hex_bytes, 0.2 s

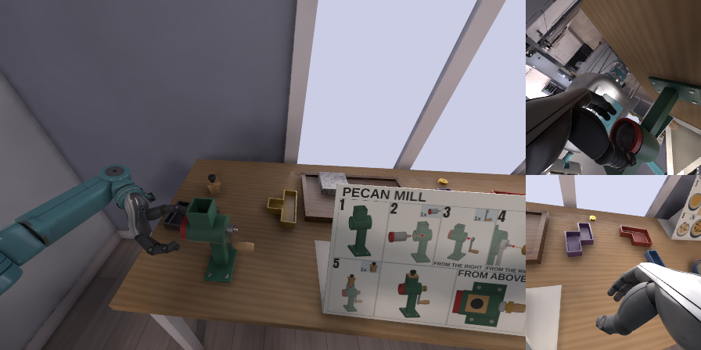R 667 409 215, -43 90 -4, 65 34 68, 39, tips 15 20 125, 21 73 125, 4 74 125. L -196 390 293, 100 0 -8, 8 -29 95, 70, tips 15 -4 124, 21 -90 126, 4 -89 125. Base. Head 10 39. Camera 538, 0 62 78, 100 0 0

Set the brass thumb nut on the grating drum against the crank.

80080080080080080098A8008008008008008008008008007A86D77607C9834819431800800800800800800800800800800800800800800
